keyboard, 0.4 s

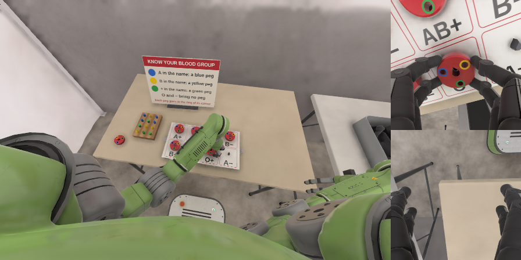R 558 656 85, 0 100 0, -99 0 16, 126, tips 18 -74 147, 18 74 147, -18 74 147, -18 -74 147. L 84 721 295, 0 100 0, 85 0 -52, 39, tips 19 27 145, 18 -27 146, -18 -28 146, -18 28 145. Base. Camera 765, 0 87 50, 100 0 0

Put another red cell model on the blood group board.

L> f11 x15 index 1 0 0 middle 1 0 0 ring 1 1 0
